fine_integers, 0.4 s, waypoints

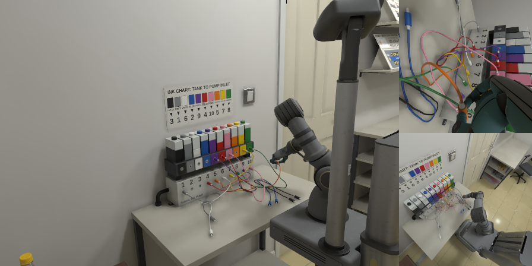R 432 -167 144, 52 -33 -79, 53 85 0, 2, tips 14 28 91, 15 48 92, 6 38 53. Base. Camera -467 935 696, 79 -56 -26, -59 -81 -5
43171,-16658,14382,6894,23951,-2343,239,1446,2796,9055,1527,4835,9167,570,3756,5282,0,0,0

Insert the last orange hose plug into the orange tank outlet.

49912,-7546,18136,610,25116,-166,36,1637,4120,8358,1819,3668,8437,572,3762,5280,-1,3,-1
